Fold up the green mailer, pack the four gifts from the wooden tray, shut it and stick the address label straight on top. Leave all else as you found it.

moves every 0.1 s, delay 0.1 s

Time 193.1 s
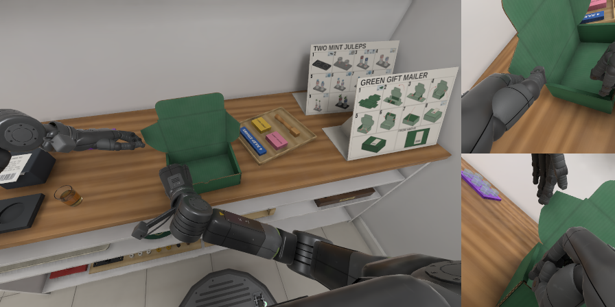C550 R454627325478588542459452578000t521544580i517548625m506543575r490541566l478539560e547628276 L423608331519598492456501410000t551418587i517413628m505423620r485410620l465406603e368576246 E488548

Lt472536494i500537497m501533458r505549447l512555460
Ri499503500 Lt482522494i500511497r502512465l509519463
Ri499504501 Lt492509498i500501500m501502493
Ri499503500 Lt495502496m500500495r500501497l501500495
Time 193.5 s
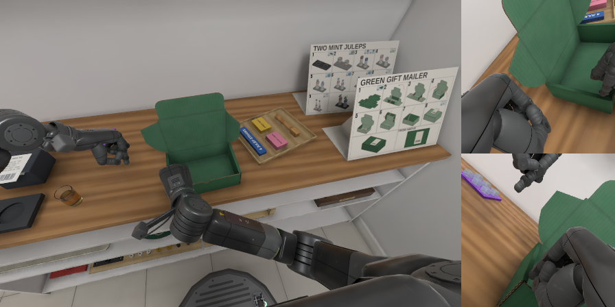C550 R454627325478588542459453578000t521544580i517548625m506543575r490541566l478539560e547628276 L423608331519598492456501410000t525453583i517450625m506456579r490459568l477462563e368576246 E488548

R502496502499499499500i499504500 L499500507497501500500t497502497i500499500
R503482503499498499500 L495499519494503499500t498502499i500502500r500500499
R508475507498495498500 L493499530492504498500t499501499i500501500
R518480512497489497500i500501500 L493498534491505498500
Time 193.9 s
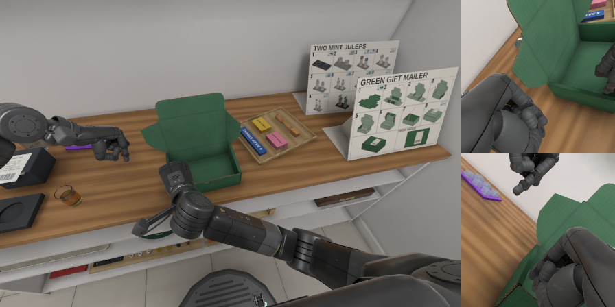C550 R455622326478589540456454578000t521544580i517548625m506543575r490541566l478539560e547627279 L421608337520597485453496412000t522456581i517452625m506456574r490460566l478461560e371576253 E488548

R528491517495484495500i500499500 L493498533491505498500
R534497520495481495500 L493498533491505498500
R534499520494480495500 L495498525493503498500
R534500520494480495500e550472529 L497498513
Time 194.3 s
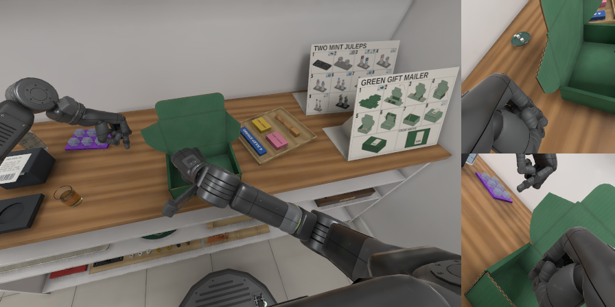C550 R464620331476592530439462569000t521544580i517547624m506543575r490541566l478539560e557623286 L418608347522594473448488416000t521456580i517452625m506456574r490460566l478461560e378576265 E488548

R532500519494480495500 L499499502499500500500
R530503519495481494500 L500499498
R527508519496481494500
R523514518497481494500
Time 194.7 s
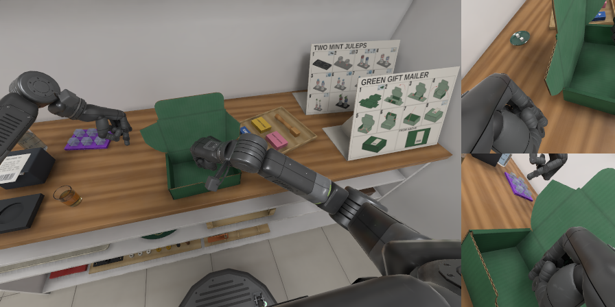C550 R476621338478596518420472553000t521544580i517547624m506543575r490541566l478539560e575611296 L418608349522593471447486416000t521456580i517452625m506456574r490460566l478461560e381575269 E488548

R519521518498480493500
R513527517500480493500
R509532515501481493500
R507533512502484493500
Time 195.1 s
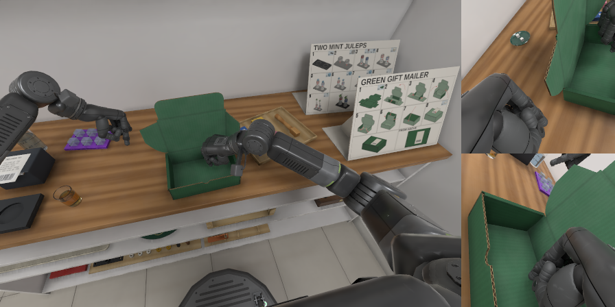C550 R483630345483598511407481530000t521544580i517547624m506543575r490541566l478539560e582603300 L418608349522593471447486416000t521456580i517452625m506456574r490460566l478461560e380575269 E488548

R506532508502488495500
R503531504501493497500
R502524501
R500513499
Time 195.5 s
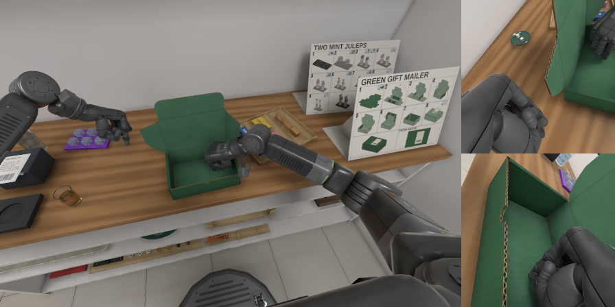C550 R484643349487599510402486516000t521544580i517547624m506543575r490541566l478539560e581602302 L418608349522593471447486416000t521456580i517452625m506456574r490460566l478461560e380575269 E488548

R502508498500500499500i500502501
Ri499503501
Ri499504501
hold
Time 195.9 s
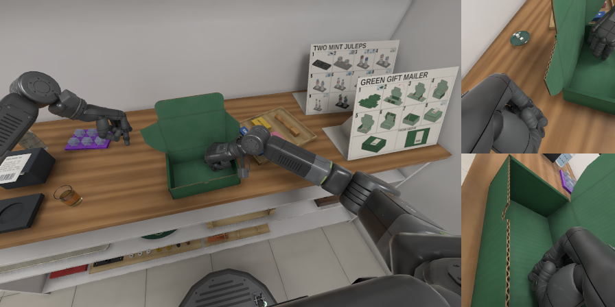C550 R484643349487598511402485516000t521544580i518545624m506543575r490541566l478539560e580603302 L418608349522593471447486416000t521456580i517452625m506456574r490460566l478461560e380575269 E488548

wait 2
L500498499
Le498496499
Ri499505502
L500499500
Ri499506502
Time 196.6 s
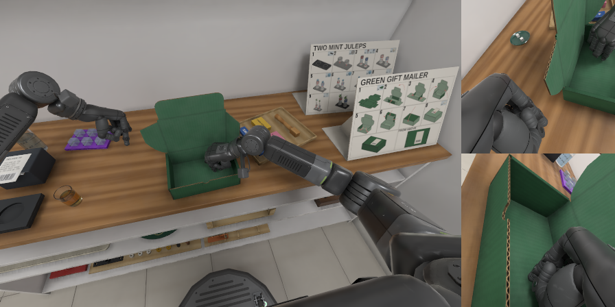C550 R484643349487599511402485516000t521544580i518545624m506543575r490541566l478539560e580603302 L418608349522593471447486416000t521456580i517452625m506456574r490460566l478461560e380574269 E488548

Ri499506502 L502499503
Ri499507502 L508499517
L515498531
Ri499508502 L525500531
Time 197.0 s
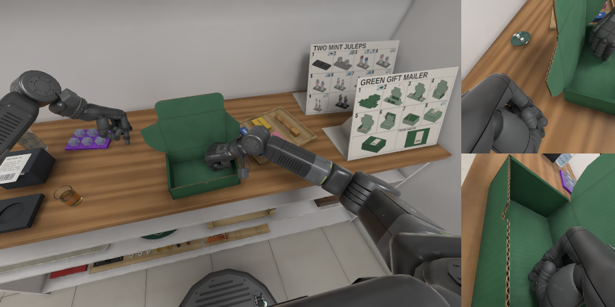C550 R484643349487599511402485516000t521544580i518546624m506543575r490541566l478539560e580603302 L419607353522593471447487416000t521456580i517452625m506456574r490460566l478461560e385573275 E488548

L530502519
R502508498 L527503504500499498500
L520501495500497495500
Ri498509503 L510501488501493493500
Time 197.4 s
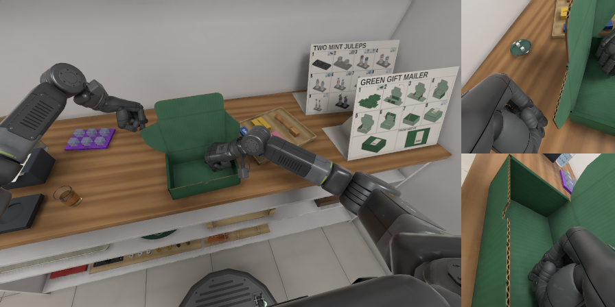C550 R484643349487598511402485516000t521544580i518546624m506543575r490541566l478539560e580603302 L429608359524593471448487416000t521456580i517452625m506456574r490460566l478461560e389575279 E488548

L504501484502489493500
L502500482502486493500
Ri498509503 L503499483502485494500
L504499486503485495500e481505473
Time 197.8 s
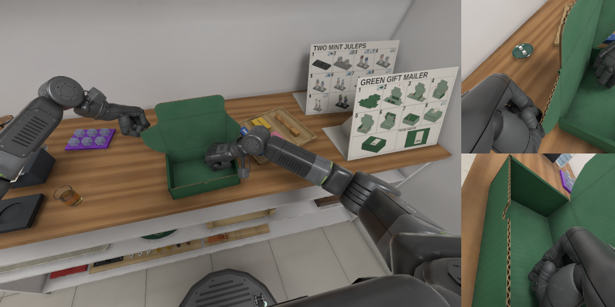C550 R484643349487599511402485516000t521544580i517547624m506543575r490541566l478539560e580603302 L432609354535591476458492410000t521456580i517452625m506456574r490460566l478461560e383579271 E488548

Ri498510503 L506500487503485495500
Ri499507502 L508500487504484496500
L510500487504483496500
Ri498510503 L512500488505482495500i500502499
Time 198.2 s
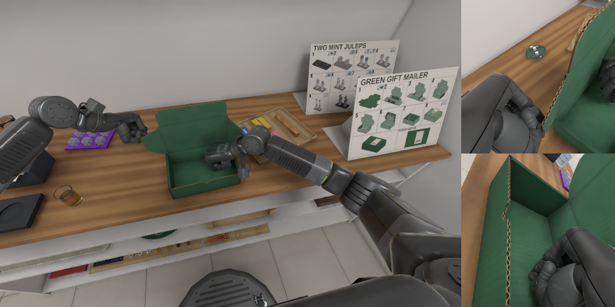C550 R484643349487599511402485516000t521544580i517547624m506543575r490541566l478539560e580603302 L434609350544589488477499403000t521456580i517451625m506456574r490460566l478461560e377580261 E488548

L514500489505483495500
L517500490506483494500
Ri498511503 L520499492507484493500i500503499
Ri498511503 L521500495508485491500i501504499
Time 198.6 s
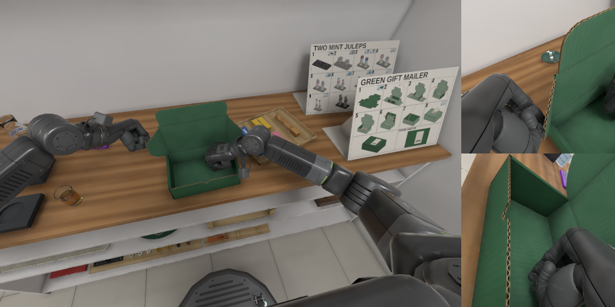C550 R484643349487599511402485516000t521544580i517547624m506543575r490541566l478539560e581603302 L438609346550586506501506400000t521456580i517451625m506456574r490460566l478461560e373583253 E488548

Ri498511503 L522500497509485491500
Ri498511503 L523501501510485491500
L521501503509487492500i500502499
L508500503503496497500
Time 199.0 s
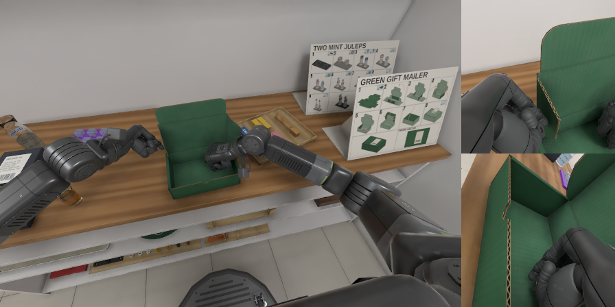C550 R484643349487599511402485516000t521544580i517547624m506543575r490541566l478539560e580603302 L446609345557578527523517404000t521456580i518454624m506456574r490460566l478461560e375591248 E488548

L493500501497505503500
L481499502493511508500
L478500503492514508500i499496501
Ri498509502 L478499506494515508500e489471507
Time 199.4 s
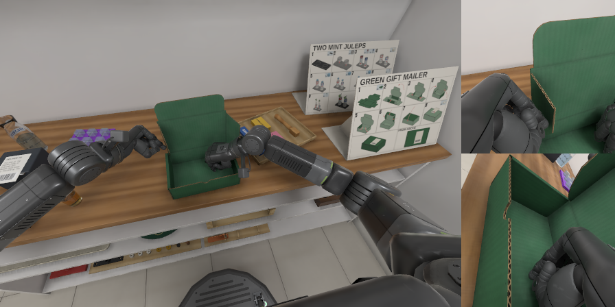C550 R484643349487598511402485516000t521544580i517548625m506543575r490541566l478539560e580603302 L445609345556579525521516403000t521456580i518456623m506456574r490460566l478461560e375590249 E488548

L479498506495515508500i499496502
Ri498508502 L481497497498513509500i500498501
Ri498510503 L483498485500511511500i500498501
Ri498509503 L486499470503508514500
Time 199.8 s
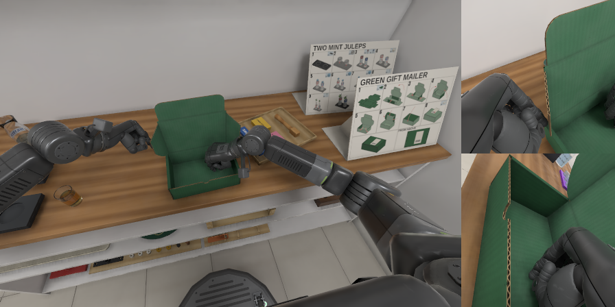C550 R484643349487598511402485516000t521544580i517548624m506543575r490541566l478539560e580603302 L436608344549587509498511401000t521456580i517452625m506456574r490460566l478461560e370579249 E488548

L488498463504506514500
Ri498509503 L493499472503503510500
Ri499508502 L497499488
L500500499
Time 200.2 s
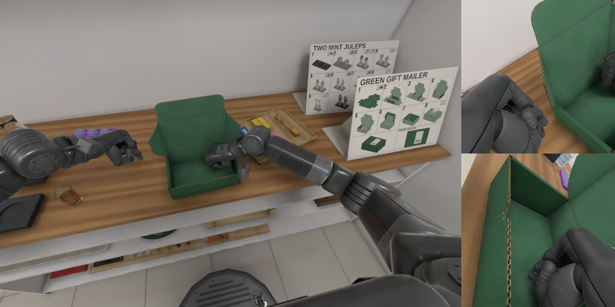C550 R484643350487598511402485516000t521544580i517548624m506543575r490541566l478539560e580603302 L432608334536593510490514402000t521456580i518452624m506456574r490460566l478461560e366576241 E488548

Ri498509503
L501500501
R502497497i498508503 L496501495501499503500
R502475495 L486503485504497509500
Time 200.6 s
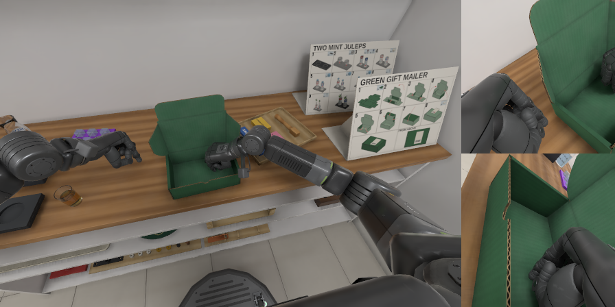C550 R484643349487598511402485516000t521544580i517548624m506543575r490541566l478539560e580603302 L431608333535593510489514402000t521456580i518452624m506456574r490460566l478461560e366575241 E488548

R502454493i499504501 L477504476506495514500
R504442492501501500500i501496499 L474504471508494516500
R509448491500504500500i501495499 L475505470508494517500
R514457493499507501500i501496499 L475505471507494517500
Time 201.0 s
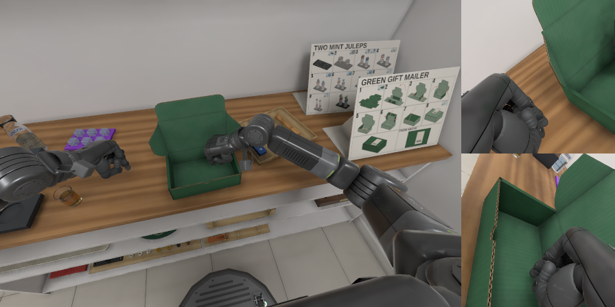C550 R486629347488599511402486516000t521544580i516552626m506543575r490541566l478539560e583598304 L424610325520596518492520402000t521456580i518452624m506456574r490460566l478461560e364571230 E488548

R521470496499511502500 L481504478505495513500
R527480497499515502500 L490502488503497507500
R532487497499519502500
R534490498499520503500
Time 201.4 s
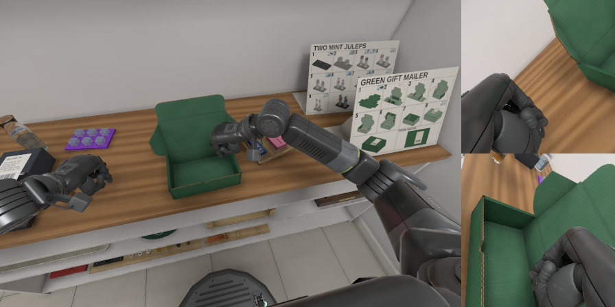C550 R492616345487598512406484530000t521545580i517548625m506543575r490541566l478539560e590594304 L415612317501596526495526404000t521456580i518452624m506456574r490460566l478461560e362566221 E488548

R535491498499520503500
R534491498499520503500
R534491498499521503500
R534491498499520503500
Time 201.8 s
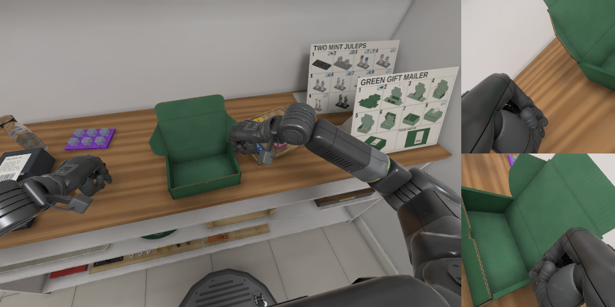C550 R506612344487598514418481554000t521544580i517548625m506543575r490541566l478539560e601593296 L415612317501596526495526404000t521456580i518452624m506456574r490460566l478461560e362566221 E488548

R534491498499520502500
R534491498498520502500
R527493498499516502500
R515497499499509501500
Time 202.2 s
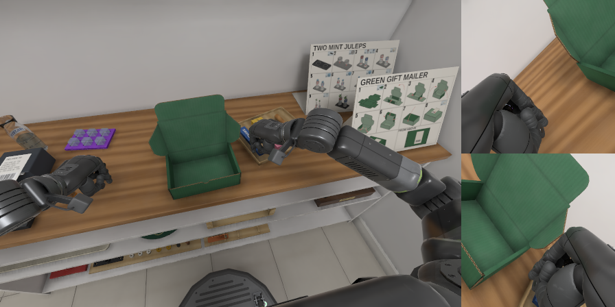C550 R519609344487598516437479575000t521544580i517548625m506543575r490541566l478539560e610590289 L415612317501596526495526404000t521456580i518452624m506456574r490460566l478461560e362566221 E488548

R504499500
hold
hold
hold
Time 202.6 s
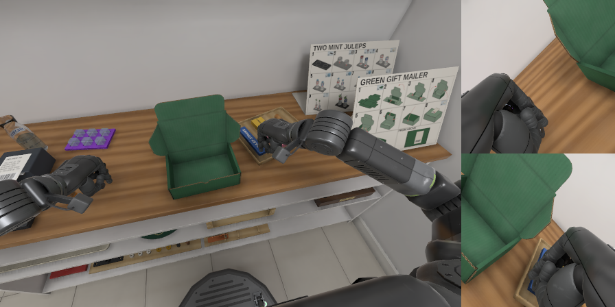C550 R522608343488598517443479580000t521544580i517548625m506543575r490541566l478539560e612588287 L415612317501597526495526404000t521456580i518452624m506456574r490460566l478461560e362566221 E488548

hold
Rt500500502i499503501
Rt499498518i499517504m500501511
Rt497481538i501535504m499514534
Rt495458540i503542501m499537546
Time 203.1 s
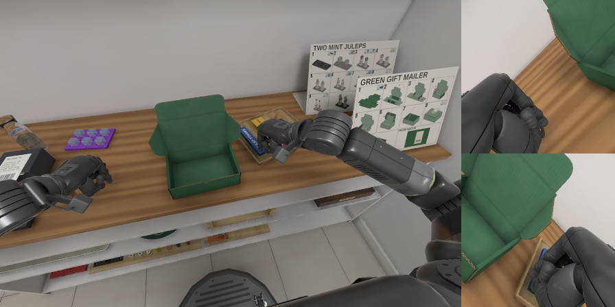C550 R522608343488598517443480580000t521545586i517554626m506543578r490541566l478539560e612588287 L415612317501596526495526404000t521456580i518452624m506456574r490460566l478461560e362566221 E488548

Rt495449523i505534498m501557535l501500500
Ri506525495m501545515
Rt499483497m501527501
Rt500493498
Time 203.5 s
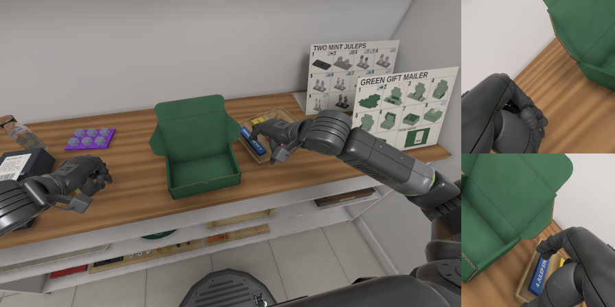C550 R522608343488598516443480580089t515494625i522599626m506597626r490541566l479539560e612588287 L415612317501597526495526404000t521456580i518452624m506456574r490460566l478461560e362566221 E488548

hold
hold
hold
hold
B504498500
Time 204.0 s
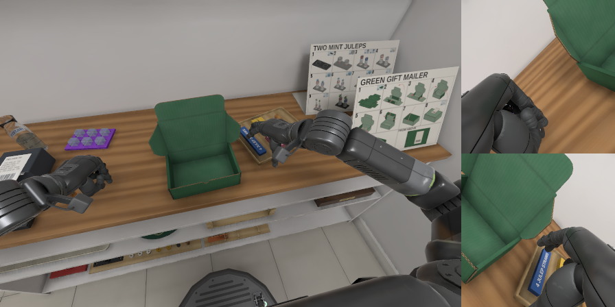C550 R522608343488598517443480580096t515487623i524606624m506606625r490541566l479539560e612588287 L415612317501597526495526404000t521456580i518452624m506456574r490460566l478461560e362566221 E488548

B515492502
B529485504
B539480505
B541479504
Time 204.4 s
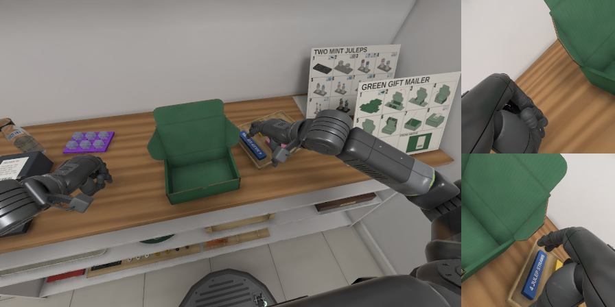C550 R523608345488598517443479580096t515487623i524606624m506606625r490541566l479539560e612589287 L415612318501596527495527404000t521456580i518452624m506456574r490460566l478461560e362567222 E488548

B534483504
B519490502
hold
hold
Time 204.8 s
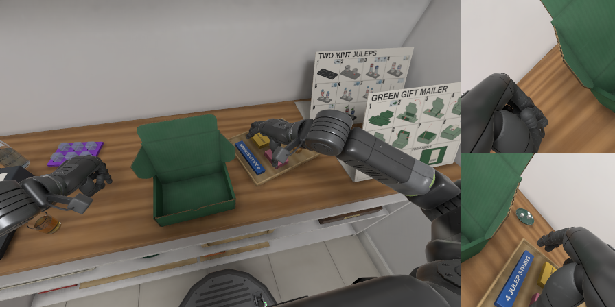C551 R522609342488598516443480580096t515487623i524606624m506607625r490541566l479539560e611588283 L415612316501597525495525403000t521456580i518452624m506456574r490460566l478461560e361566217 E488548

hold
hold
L501501506
hold
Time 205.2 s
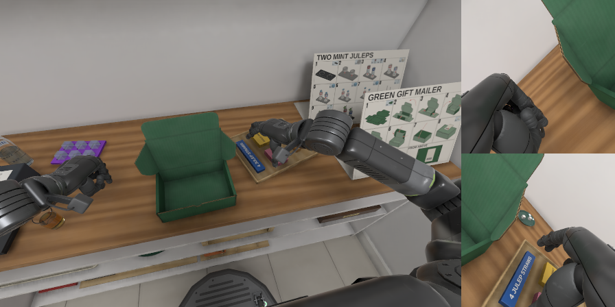C550 R522608344488598517443479580096t515487623i524606624m506607625r490541566l479539560e612589287 L415612317501596526495526404000t521456580i518452624m506456574r490460566l478461560e362567221 E488548

hold
hold
R501499500500501500500t500501500i500498500m500499500
R506502507500508501500t500506501i500490501m500493500
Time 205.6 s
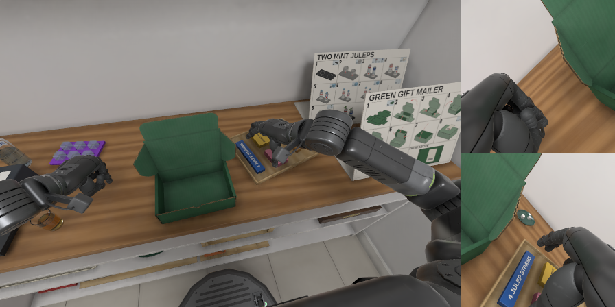C550 R522608343488598516443480580096t515487623i524606624m506606625r490541566l479539560e612588287 L415612317501597526495526404000t521456580i518452624m506456574r490460566l478461560e362567221 E488548

R511505514499515502500t500511501i500485501m500488500
R514507518499520502500t500515501i500486500m500487500
R515507519499521502500t500514500i500487500m500487500
R515506519500521502500t500513500i500487500m500488500
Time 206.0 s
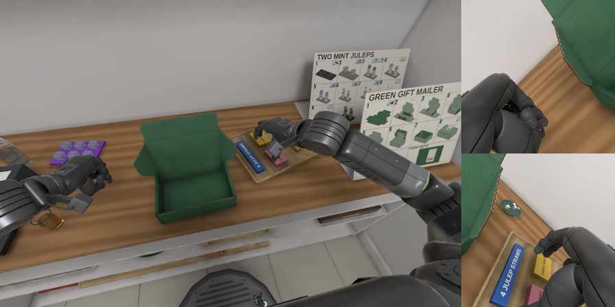C550 R526610349489598518460479590074t515501624i524589625m506593625r490541566l479539560e611591286 L415612317501597526495526404000t521456580i518452624m506456574r490460566l478461560e362567221 E488548

R515506518499521502500t500514500i500487500m500488500
R515507518499521502500t500513500i500490500m500488500
R515507518499521502500t500510500i500495500m500489500
R515507519499520501500t500502500i500497500m500495500
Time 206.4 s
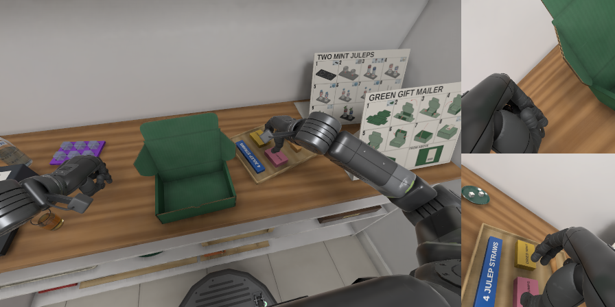C550 R532613356491598519488480597042t515518624i524574625m506577625r490541566l479539560e607595287 L415612317501597526495526404000t521456580i518452624m506456574r490460566l478461560e362567221 E488548

R515506519500521501500t500502500m500497500
R514507518500521502500t500502500i500498500l500500499
R515507518499521502500t501514498i499493499m500493499r500500498l500500498
R515507519499520502500t500501500i500499500m500499500r500499500l500500499
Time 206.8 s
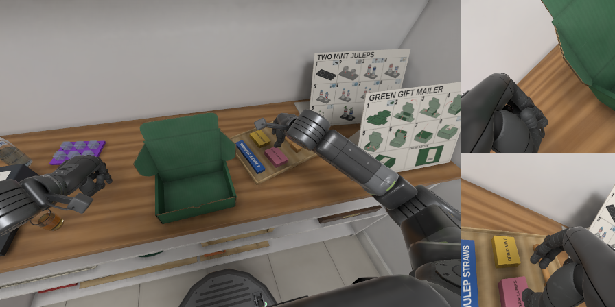C550 R538616363494598520516481597035t515522624i524571625m506572625r490541566l479539560e602599289 L415612317501597526495526404000t521456580i518452624m506456574r490460566l478461560e362567221 E488548

R515506519499520502500i500502500
R515507518500521502500r500500501l500500501
R515506518499521501500e484503511
R515507518499521501500
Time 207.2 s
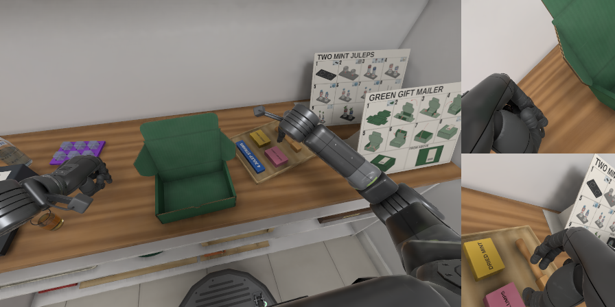C550 R544619370497598520543483589034t515522624i524571625m506571625r490540566l478539559e595602293 L415612317501597526495526404000t521456580i518452624m506456574r490460566l478461560e362567221 E488548

R515506519499520502500
R515507519500521502500
R515506519500521502500
R514506518499521502500
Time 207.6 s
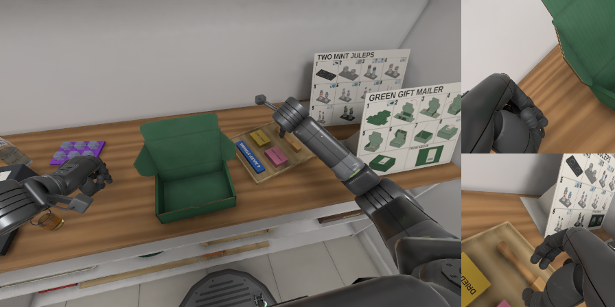C550 R550622378500598519566486574034t515522624i524571625m506571625r490540566l478539560e589603297 L415612317501597526495526404000t521456580i518452624m506456574r490460566l478461560e362567221 E488548

R515506518499520502500
R515506518499520502500
R515506517500519501500
R509504511500513501500
